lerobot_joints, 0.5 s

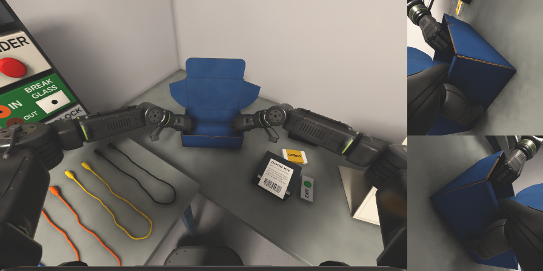R joints 65 48 -79 89 92 -39 -65, 589 -156 29, 44 -1 -90, 5 100 2, 5, tips 12 32 103, 18 50 105, 3 50 105, -11 51 102, -23 50 92. L joints 75 38 -95 85 96 -31 -61, 593 79 22, 44 -3 -90, 2 100 -2, 5, tips 9 -29 103, 17 -47 104, 4 -48 104, -11 -48 102, -23 -48 92. Torso joints 677. Base. Head 0 50. Camera 133 0 542, 64 0 -77, 0 -100 0
{"right_j1.pos": 64.6, "right_j2.pos": 47.9, "right_j3.pos": -79.1, "right_j4.pos": 88.9, "right_j5.pos": 91.7, "right_j6.pos": -38.8, "right_j7.pos": -64.9, "right_grip.pos": 6, "right_thumb_x.pos": 12.0, "right_thumb_y.pos": 32.3, "right_thumb_z.pos": 102.8, "right_index_x.pos": 18.1, "right_index_y.pos": 49.6, "right_index_z.pos": 104.8, "right_middle_x.pos": 3.1, "right_middle_y.pos": 50.5, "right_middle_z.pos": 104.6, "right_ring_x.pos": -10.8, "right_ring_y.pos": 50.8, "right_ring_z.pos": 101.7, "right_little_x.pos": -23.3, "right_little_y.pos": 50.0, "right_little_z.pos": 92.2, "left_j1.pos": 75.2, "left_j2.pos": 37.5, "left_j3.pos": -95.2, "left_j4.pos": 84.9, "left_j5.pos": 95.9, "left_j6.pos": -31.5, "left_j7.pos": -61.3, "left_grip.pos": 7, "left_thumb_x.pos": 9.4, "left_thumb_y.pos": -29.4, "left_thumb_z.pos": 103.5, "left_index_x.pos": 16.7, "left_index_y.pos": -46.5, "left_index_z.pos": 104.2, "left_middle_x.pos": 4.2, "left_middle_y.pos": -48.5, "left_middle_z.pos": 103.8, "left_ring_x.pos": -11.0, "left_ring_y.pos": -48.1, "left_ring_z.pos": 102.1, "left_little_x.pos": -22.9, "left_little_y.pos": -48.5, "left_little_z.pos": 91.6, "t1.pos": 676.9, "forward.pos": 0.0, "left.pos": 0.0, "turn_left.pos": 0.0, "pan.pos": 0.0, "tilt.pos": 49.9}

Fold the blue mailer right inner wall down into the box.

{"right_j1.pos": 62.2, "right_j2.pos": 53.4, "right_j3.pos": -79.9, "right_j4.pos": 97.2, "right_j5.pos": 88.0, "right_j6.pos": -36.2, "right_j7.pos": -60.7, "right_grip.pos": 0, "right_thumb_x.pos": 14.0, "right_thumb_y.pos": 44.8, "right_thumb_z.pos": 97.9, "right_index_x.pos": 17.1, "right_index_y.pos": 40.6, "right_index_z.pos": 101.8, "right_middle_x.pos": 4.1, "right_middle_y.pos": 46.5, "right_middle_z.pos": 102.6, "right_ring_x.pos": -10.5, "right_ring_y.pos": 48.7, "right_ring_z.pos": 101.2, "right_little_x.pos": -23.3, "right_little_y.pos": 47.2, "right_little_z.pos": 91.0, "left_j1.pos": 76.1, "left_j2.pos": 40.6, "left_j3.pos": -99.8, "left_j4.pos": 94.0, "left_j5.pos": 86.7, "left_j6.pos": -26.8, "left_j7.pos": -50.3, "left_grip.pos": 0, "left_thumb_x.pos": 13.5, "left_thumb_y.pos": -44.5, "left_thumb_z.pos": 98.4, "left_index_x.pos": 16.6, "left_index_y.pos": -40.6, "left_index_z.pos": 101.9, "left_middle_x.pos": 3.2, "left_middle_y.pos": -48.5, "left_middle_z.pos": 103.8, "left_ring_x.pos": -10.7, "left_ring_y.pos": -45.7, "left_ring_z.pos": 101.1, "left_little_x.pos": -23.3, "left_little_y.pos": -47.7, "left_little_z.pos": 91.8, "t1.pos": 677.7, "forward.pos": 0.0, "left.pos": 0.1, "turn_left.pos": 0.0, "pan.pos": 0.0, "tilt.pos": 49.9}
